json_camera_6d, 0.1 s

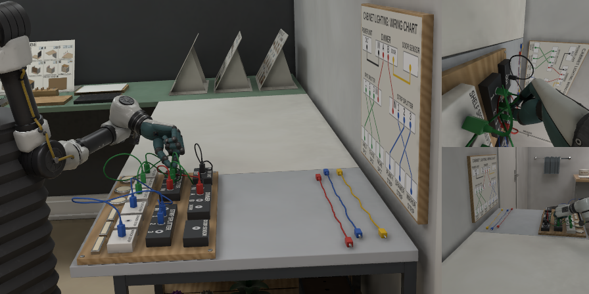R -130 43 1703, 20 77 -61, 98 -14 16, 0, tips 15 38 125, 16 53 126, 6 43 72, -10 40 64, -21 39 58. Base. Camera 1363, -6 -97 -25
{"arm": {"position": [-0.130, 0.043, 1.703], "rotation": [-0.038, 0.624, 0.780, 0.978, -0.136, 0.157], "gripper": 0.000, "thumb": [0.015, 0.038, 0.125], "index": [0.016, 0.053, 0.126], "middle": [0.006, 0.043, 0.072], "ring": [-0.010, 0.040, 0.064], "little": [-0.021, 0.039, 0.058]}, "base": [0.000, 0.000, 0.000]}

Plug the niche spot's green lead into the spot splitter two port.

{"arm": {"position": [-0.132, 0.048, 1.703], "rotation": [-0.040, 0.624, 0.781, 0.978, -0.134, 0.157], "gripper": 0.000, "thumb": [0.017, 0.055, 0.118], "index": [0.019, 0.035, 0.119], "middle": [0.006, 0.043, 0.069], "ring": [-0.010, 0.040, 0.061], "little": [-0.020, 0.039, 0.055]}, "base": [0.000, 0.000, 0.000]}
